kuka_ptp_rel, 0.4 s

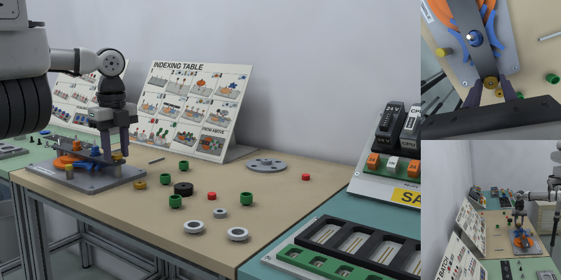R joints -93 99 91 123 83 84 66, 586 208 73, 0 0 -100, 99 -10 0, 38. Torso joints 595. Base. Camera -24 -594 368, 75 61 -26, 63 -78 -2

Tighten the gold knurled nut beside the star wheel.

PTP_REL {A1 -0.22, A2 2.49, A3 1.27, A4 0.26, A5 -1.26, A6 -3.04, A7 -47.83}
